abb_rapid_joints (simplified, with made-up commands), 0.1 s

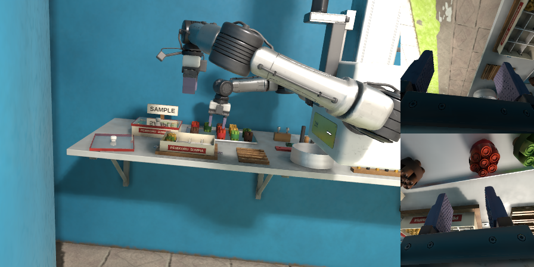R joints 84 87 -90 114 86 -81 117, 404 -489 83, 7 0 -100, -100 1 -7, 51. L joints 109 4 -89 77 108 -96 74, 513 -71 286, 0 0 -100, 0 -100 0, 94. Torso joints 278. Base. Camera 443 997 407, 2 -97 -24, -100 -4 8
T_ROB_R: MoveAbsJ [83.8,87.3,-90.2,113.7,85.6,-80.7,117.1], v10, fine, tool0;
T_ROB_R: g_MoveTo 51.4;
T_ROB_L: MoveAbsJ [108.6,4.3,-89.2,77.4,107.7,-96.0,74.2], v10, fine, tool0;
T_ROB_L: g_MoveTo 94.0;
Set_torso [277.5];
Set_base [0.0,0.0,0.0];

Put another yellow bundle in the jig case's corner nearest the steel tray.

T_ROB_R: MoveAbsJ [82.6,93.8,-89.8,113.3,86.5,-81.0,110.2], v300, fine, tool0;
Set_base [-0.1,0.0,0.0];
